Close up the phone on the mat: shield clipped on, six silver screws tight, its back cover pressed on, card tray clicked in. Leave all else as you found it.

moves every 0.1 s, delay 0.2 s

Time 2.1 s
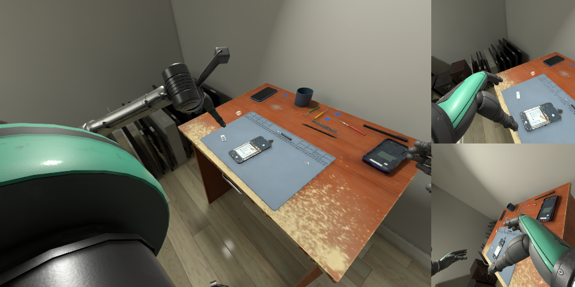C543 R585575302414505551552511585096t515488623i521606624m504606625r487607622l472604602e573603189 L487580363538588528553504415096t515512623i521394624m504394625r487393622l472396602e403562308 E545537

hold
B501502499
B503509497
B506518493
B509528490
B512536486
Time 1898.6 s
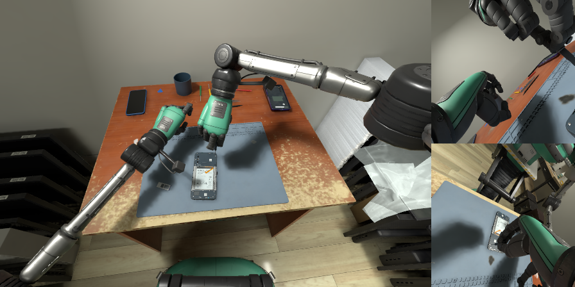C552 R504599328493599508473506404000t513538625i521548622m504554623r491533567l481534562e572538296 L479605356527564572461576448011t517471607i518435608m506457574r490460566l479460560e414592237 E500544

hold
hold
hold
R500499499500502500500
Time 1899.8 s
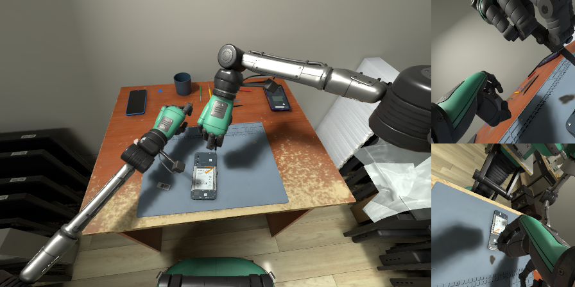C552 R504599327493599509466506406000t513538625i521548622m504554623r491533567l481534562e574538296 L479605356527564572461576448011t517471607i518435608m506457574r490460566l479460560e414592237 E500544

R500500499500504500500
hold
hold
R500499500500502500500
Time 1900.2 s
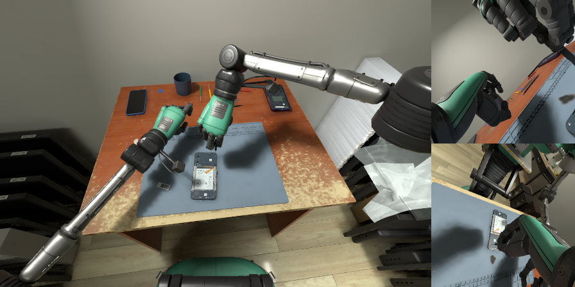C552 R504599327494599509462506408000t513538625i521548622m504554623r491533567l481534562e575538295 L479605356527564572461576448011t517471607i518435608m506457574r490460566l479460560e414592237 E500544

R500499500500504500500
hold
R500500500
hold
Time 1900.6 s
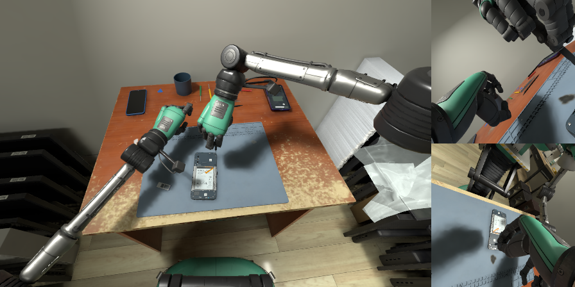C552 R504599327494599509459506409000t513538625i521548622m504554623r491533567l481534562e576538295 L479605356527564572461576448011t517471607i518435608m506457574r490460566l479460560e414592237 E500544

hold
R500500499500502500500
R500500499500504500500
hold
R500499500
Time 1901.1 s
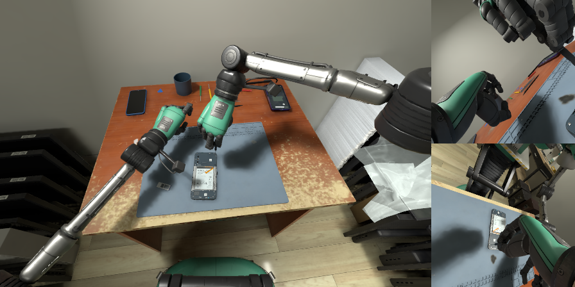C552 R504599327494599510456506410000t513538625i521548622m504554623r491533567l481534562e577538295 L479605356527564572461576448011t517471607i518435608m506457574r490460566l479460560e414592237 E500544

hold
hold
hold
R500500499500502500500e502496500
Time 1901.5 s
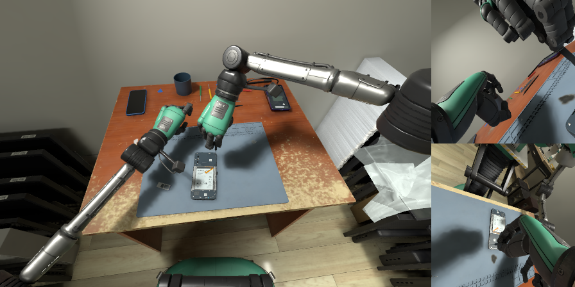C552 R504599327494599510456506410000t513538625i521548622m504554623r491533567l481534562e577538295 L479605356527564572461576448011t517471607i518435608m506457574r490460566l479460560e414592237 E500544

R500500499500503500500
R500499500500503500500
hold
hold
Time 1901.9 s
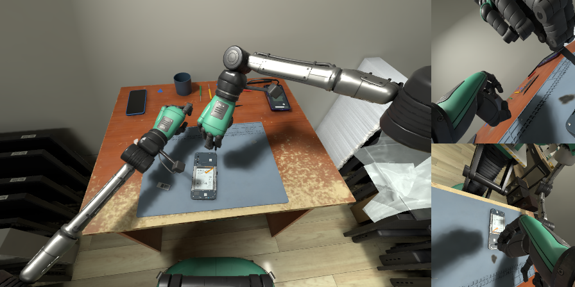C552 R504599327495599510453506412000t513538625i521548622m504554623r491533567l481534562e577537295 L479605356527564572461576448011t517471607i518435608m506457574r490460566l479460560e414592237 E500544

R500500500
hold
R500500499500501500500
R500500499500503500500
R500500500500503500500
R500500500500502500500
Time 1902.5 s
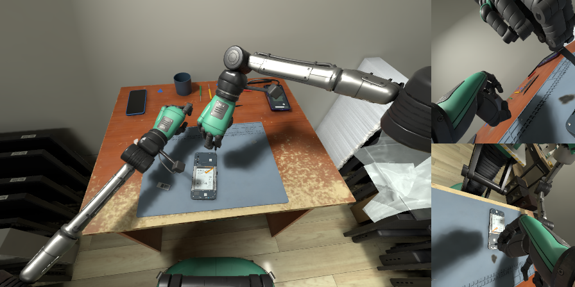C552 R504599327495599510451506413000t513538625i521548622m504554623r491533567l481534562e578537294 L479605356527564572461576448011t517471607i518435608m506457574r490460566l479460560e414592237 E500544

hold
hold
hold
hold
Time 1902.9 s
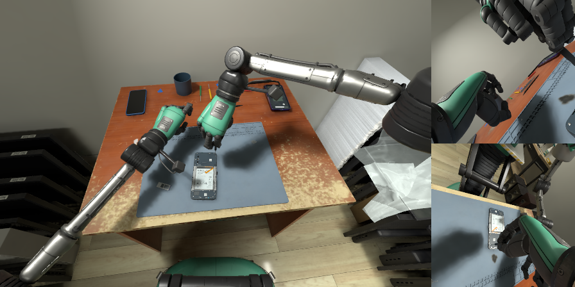C552 R504599327495599510450506414000t513538625i521548622m504554623r491533567l481534562e578537294 L479605356527564572461576448011t517471607i518435608m506457574r490460566l479460560e414592237 E500544

hold
hold
hold
hold
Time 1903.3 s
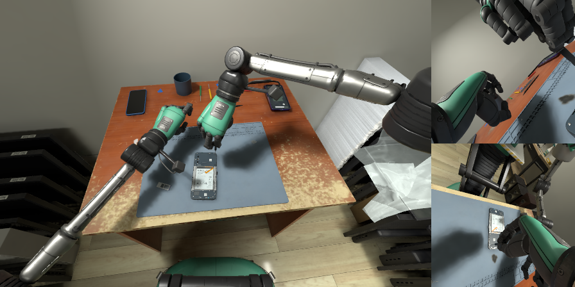C552 R504599327495599510450506414000t513538625i521548622m504554623r491533567l481534562e578537294 L479605356527564572461576448011t517471607i518435608m506457574r490460566l479460560e414592237 E500544

hold
hold
hold
hold
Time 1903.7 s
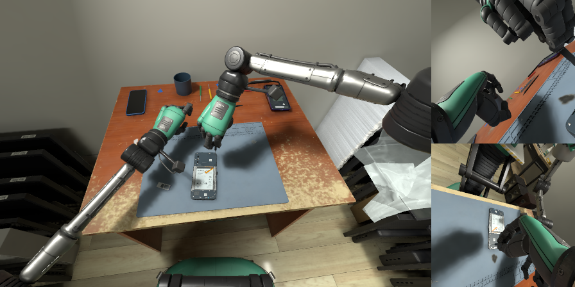C552 R504599327495599510450506414000t513538625i521548622m504554623r491533567l481534562e578537294 L479605356527564572461576448011t517471607i518435608m506457574r490460566l479460560e414592237 E500544

hold
hold
hold
hold
hold
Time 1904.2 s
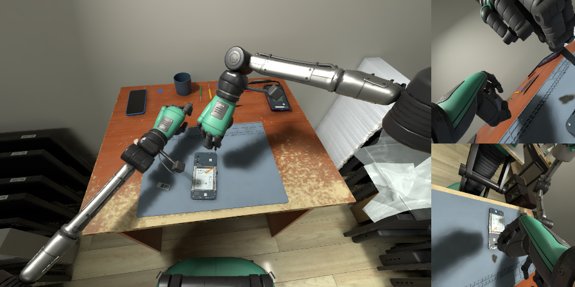C552 R504599327495599510450506414000t513538625i521548622m504554623r491533567l481534562e578537294 L479605356527564572461576448011t517471607i518435608m506457574r490460566l479460560e414592237 E500544

hold
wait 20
R500499500500502500500
R500499500500504500500
hold
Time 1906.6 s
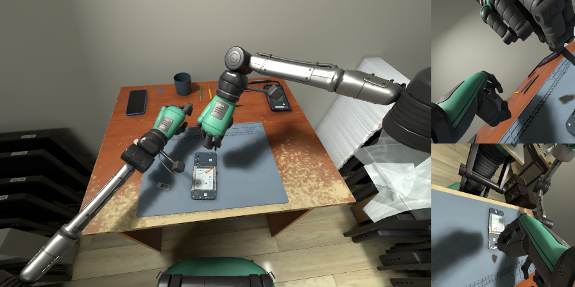C552 R504599327495599510449506414000t513538625i521548622m504554623r491533567l481534562e578537294 L479605356527564572461576448011t517471607i518435608m506457574r490460566l479460560e414592237 E500544

hold
R500500499500502500500
R500500499500504500500
hold
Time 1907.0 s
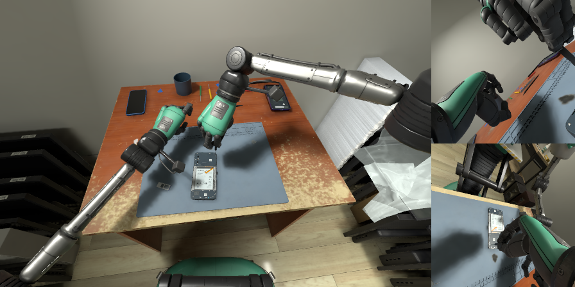C552 R504599327495599510447506416000t513538625i521548622m504554623r491533567l481534562e579538294 L479605356527564572461576448011t517471607i518435608m506457574r490460566l479460560e414592237 E500544

hold
hold
R500500500
hold
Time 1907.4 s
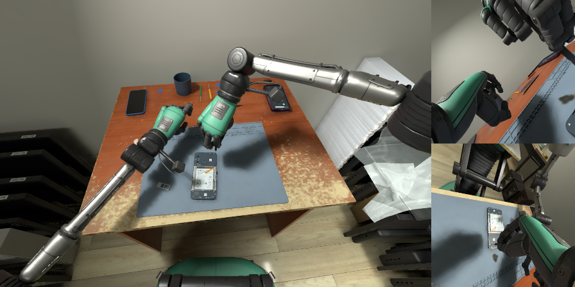C552 R504599327496599510444506417000t513538625i521548622m504554623r491533567l481534562e580538294 L479605356527564572461576448011t517471607i518435608m506457574r490460566l479460560e414592237 E500544

hold
hold
R500501500
hold
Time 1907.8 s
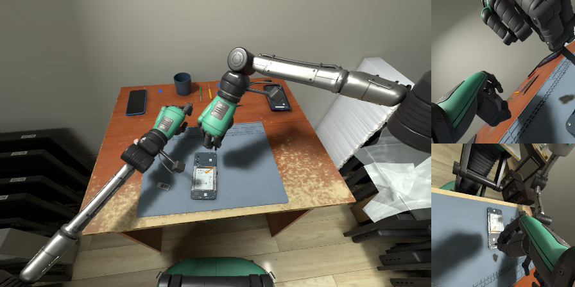C552 R504599327496599510444506417000t513538625i521548622m504554623r491533567l481534562e580538294 L479605356527564572461576448011t517471607i518435608m506457574r490460566l479460560e414592237 E500544

hold
R501501499
R500501499500504499500
R500501499500508499500
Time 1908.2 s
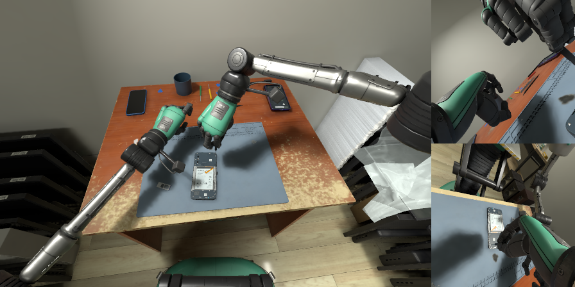C552 R504599327496599510444506417000t513538625i521548622m504554623r491533567l481534562e580538294 L479605356527564572461576448011t517471607i518435608m506457574r490460566l479460560e414592237 E500544

R499501499500511500500
R499501499500514500500
R499501499499515500500
R499501499499516500500e511497496
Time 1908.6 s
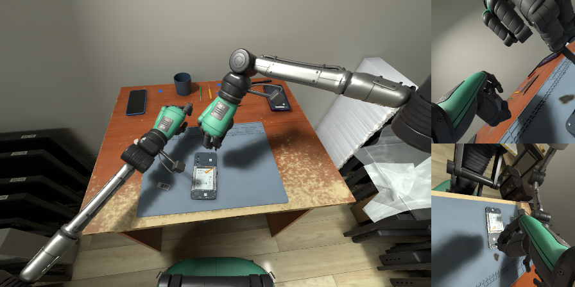C552 R503599326498599511433506426000t513538625i521548622m504554623r491533567l481534562e583538293 L479605356527564572461576448011t517471607i518435608m506457574r490460566l479460560e414592237 E500544

R499501499500516500500
R499501499500515500500
R499501499500513500500
R500501500500511500500
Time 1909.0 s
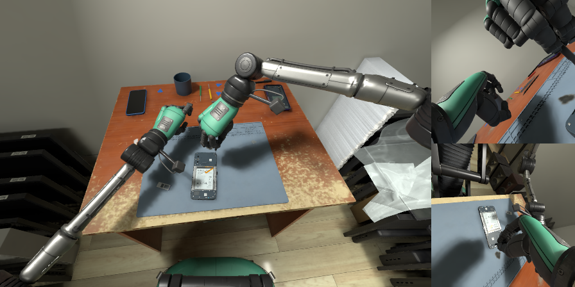C552 R503599326500599511420506440000t513538625i521548622m504554623r491533567l481534562e587537291 L479605356527564572461576448011t517471607i518435608m506457574r490460566l479460560e414592237 E500544

hold
R500501500
hold
hold
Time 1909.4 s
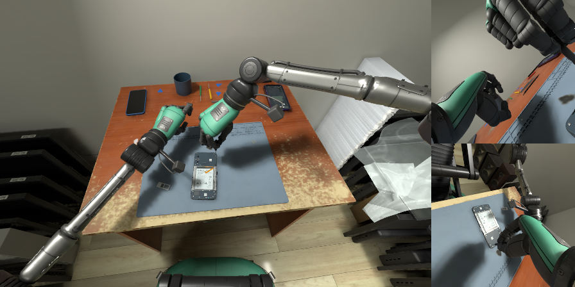C552 R503599326501599511414506450000t513538625i521548622m504554623r491533567l481534562e589537290 L479605356527564572461576448011t517471607i518435608m506457574r490460566l479460560e414592237 E500544

R500501500500505500500
R500501500500509500500
R500501500499514500500
R499501499499517500500
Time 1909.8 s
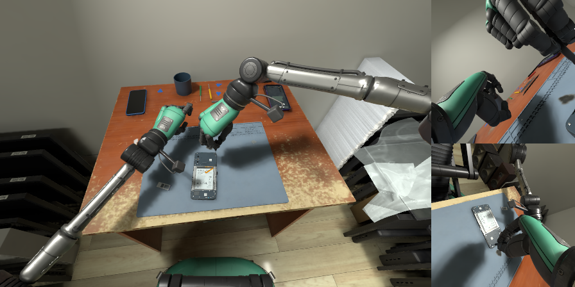C552 R503599326502599511411506455000t513538625i521548622m504554623r491533567l481534562e590536290 L479605356527564572461576448011t517471607i518435608m506457574r490460566l479460560e414592237 E500544

R499501500500519499500e508492497
R498501500500519499500
R498501500500519500500
R498501500500519500500
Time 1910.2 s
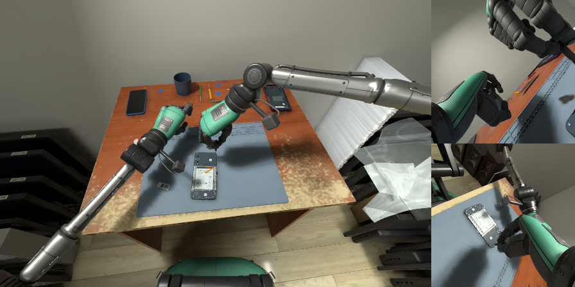C552 R502599326504599510403507475000t513538625i521548622m504554623r491533567l481534562e593534288 L479605356527564572461576448011t517471607i518435608m506457574r490460566l479460560e413592237 E500544

R499501500500518500500
R499501500499518500500
R499501500499519500500e502490499
R499501500500519500500
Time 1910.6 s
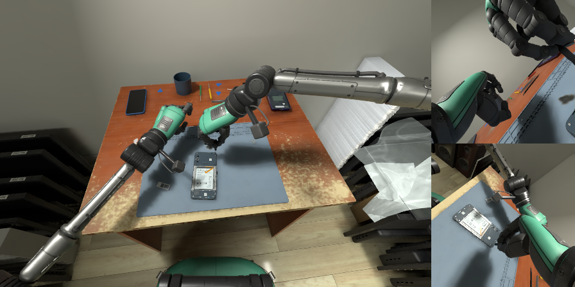C552 R502599326507599508400507500000t513538625i521548622m504554623r491533567l481534562e595532287 L479604356527564572461576448011t517471607i518435608m506457574r490460566l479460560e413592237 E500544

R499501500500516500500
R499501500500512500500
R500501501500507500500
R500501500
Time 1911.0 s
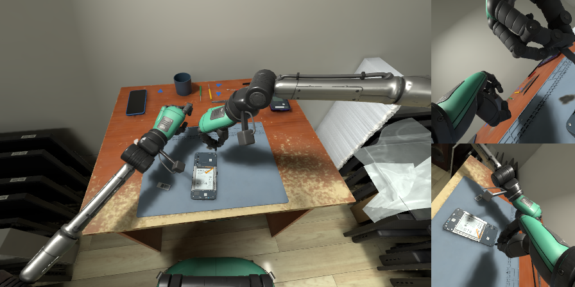C552 R501599326508599506403507523000t513538625i521548622m504554623r491533567l481534562e596529287 L479605356527564572461576448011t517471607i518435608m506457574r490460566l479460560e414592237 E500544

hold
hold
hold
R500501500500505499500
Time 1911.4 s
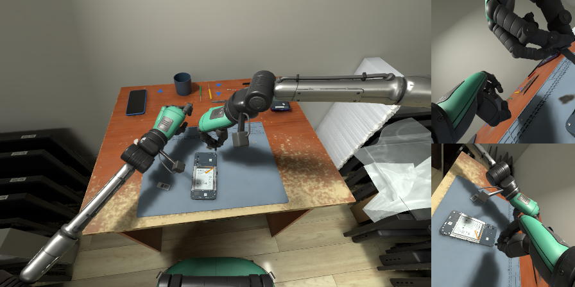C552 R501599326508599506404506527000t513538625i521548622m504554623r491533567l481534562e596529287 L479605356527564572461576448011t517471607i518435608m506457574r490460566l479460560e414592237 E500544

R500501501500509499500
R499501501500514500500
R499501501499517500500
R499501500499518500500
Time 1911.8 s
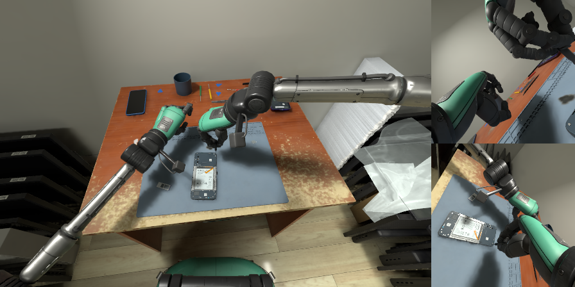C552 R501599326509599505407507535000t513538625i521548622m504554623r491533567l481534562e596528287 L479605356527564572461576448011t517471607i518435608m506457574r490460566l479460560e414592237 E500544

R499501500500519500500e495498503
R499501501500519500500
R499501501500519499500
R499501501500519499500
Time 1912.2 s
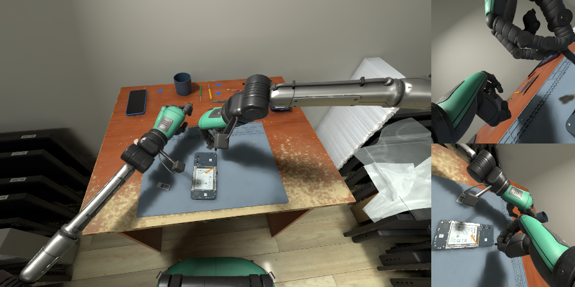C552 R501599326510599502420507560000t513538625i521548622m504554623r491533567l481534562e594528288 L479605356527564572461576448011t517471607i518435608m506457574r490460566l479460560e414592237 E500544

R499501501500519500500
R499501501499519500500
R499501501499518500500
R499501501500516499500
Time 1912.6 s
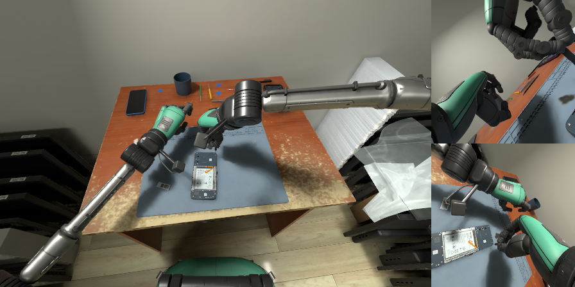C552 R501599327510599499438508578000t513538625i521548622m504554623r491533567l481534562e592529289 L479605356527564572461576448011t517471607i518435608m506457574r490460566l479460560e414592237 E500544

R500501501500512499500
R500501500500507500500
R500501500500503500500
hold
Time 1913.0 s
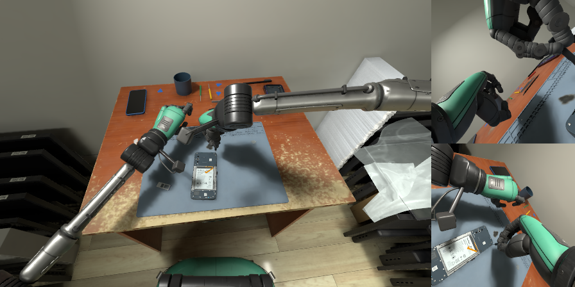C552 R500599327511599497452508587000t513538625i521548622m504554623r491533567l481534562e589530291 L479605356527564572461576448011t517471607i518435608m506457574r490460566l479460560e414592237 E500544

hold
R501500500500501500500
R501499500
R501498500500498501500
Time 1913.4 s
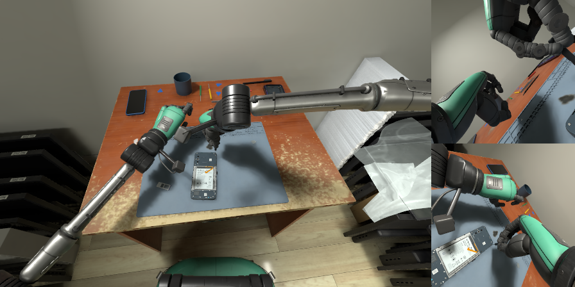C552 R500599327511599497454508588000t513538625i521548622m504554623r491533567l481534562e589530291 L479605356527564572461576448011t517471607i518435608m506457574r490460566l479460560e413592237 E500544

R500497499500492501500
R501497498500481500500e509493495
R501498498500471500500
R502499498500463500500e513489493
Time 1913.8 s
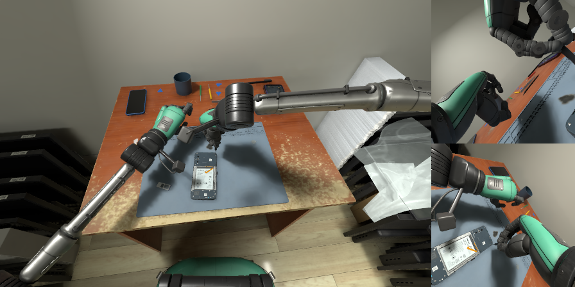C552 R501598326510599498444508582000t513538625i521548622m504554623r491533567l481534562e591529290 L479605356527564572461576448011t517471607i518435608m506457574r490460566l479460560e414592237 E500544

R502500498500458501500e509489495
R502500499501456501500
R502499500501457501500
R503499499500457501500
